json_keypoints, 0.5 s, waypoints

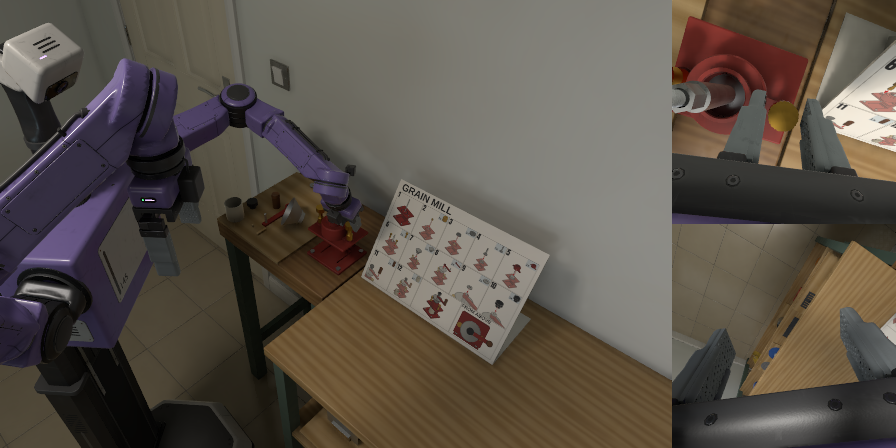R 354 -233 601, 0 0 -100, 0 100 0, 94. L 565 326 160, 21 37 -91, 86 -51 -1, 33. Base. Camera 606 -742 1085, -6 75 -66, 100 7 -1
{"right": {"points": [353.4, -233.6, 721.0, 353.8, -290.5, 600.9, 353.5, -176.5, 601.0]}, "left": {"points": [539.8, 282.2, 269.2, 587.6, 312.8, 160.1, 542.0, 339.7, 160.5]}, "base": [0.0, 0.0, 0.000]}

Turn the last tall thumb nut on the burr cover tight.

{"right": {"points": [353.6, -233.2, 721.0, 354.0, -290.1, 600.9, 353.7, -176.1, 601.0]}, "left": {"points": [563.8, 325.2, 282.5, 587.3, 311.8, 162.7, 541.8, 338.7, 162.4]}}
